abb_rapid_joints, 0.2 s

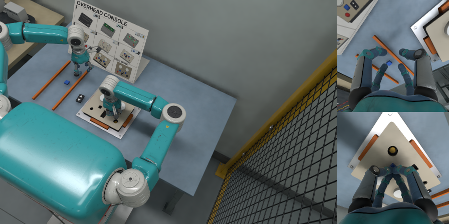R joints 83 19 -73 98 83 -90 5, 363 21 57, 0 0 -100, 1 100 0, 2, tips 0 -8 121, 7 0 121, 0 7 121, -7 0 120. L joints 85 63 -80 100 -83 83 -33, 476 265 106, -1 1 -100, 6 -100 -1, 40, tips 0 27 123, 26 0 123, 0 -27 123, -26 0 123. Torso joints 441. Base. Camera -126 -381 1166, 49 14 -86, 45 -88 12
T_ROB_R: MoveAbsJ [83.2,18.9,-73.3,98.2,82.6,-90.2,5.0], vmax, fine, tool0;
T_ROB_R: g_MoveTo 2.0;
T_ROB_R: Set_thumb [0.0,-8.1,120.8];
T_ROB_R: Set_index [6.8,0.0,120.6];
T_ROB_R: Set_middle [0.0,7.3,120.6];
T_ROB_R: Set_ring [-7.1,0.0,120.3];
T_ROB_L: MoveAbsJ [85.1,63.1,-80.0,100.0,-83.2,83.1,-32.7], vmax, fine, tool0;
T_ROB_L: g_MoveTo 39.9;
T_ROB_L: Set_thumb [0.0,26.6,122.8];
T_ROB_L: Set_index [26.2,0.0,122.8];
T_ROB_L: Set_middle [0.0,-26.7,123.1];
T_ROB_L: Set_ring [-26.3,0.0,123.2];
Set_torso [441.4];
Set_base [0.0,0.0,0.0];

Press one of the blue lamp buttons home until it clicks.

T_ROB_R: MoveAbsJ [85.1,21.7,-71.9,101.0,85.5,-91.3,5.6], vmax, fine, tool0;
T_ROB_R: g_MoveTo 52.1;
T_ROB_R: Set_thumb [0.0,-33.7,123.0];
T_ROB_R: Set_index [35.8,0.0,123.2];
T_ROB_R: Set_middle [0.0,35.7,123.1];
T_ROB_R: Set_ring [-36.1,0.0,122.9];
T_ROB_L: MoveAbsJ [83.1,69.3,-79.9,106.0,-83.7,81.8,-33.2], vmax, fine, tool0;
T_ROB_L: Set_thumb [0.0,26.7,122.7];
T_ROB_L: Set_index [26.3,0.0,122.8];
T_ROB_L: Set_middle [0.0,-26.8,123.1];
T_ROB_L: Set_ring [-26.4,0.0,123.2];
Set_torso [442.4];
